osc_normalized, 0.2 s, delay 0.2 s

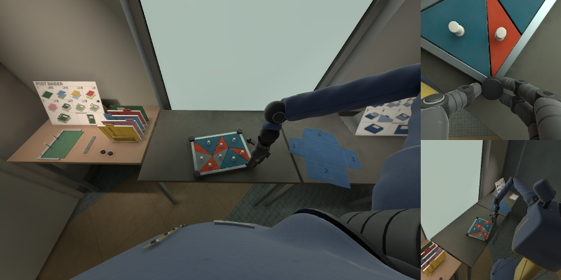R 482 -302 48, 0 0 -100, 56 -83 0, 32, tips 0 -28 176, 15 27 177, -15 26 177. Base. Camera 129 -15 768, 60 -6 -80, -11 -99 0

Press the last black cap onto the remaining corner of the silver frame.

[0.000, 0.000, 0.000, 0.000, 0.000, 0.000, 0.77, 0.000, 0.000, 0.000, 0.000, 0.000, 0.000, 0.000, 0.000, 0.000, 0.000, 0.000, 0.000]
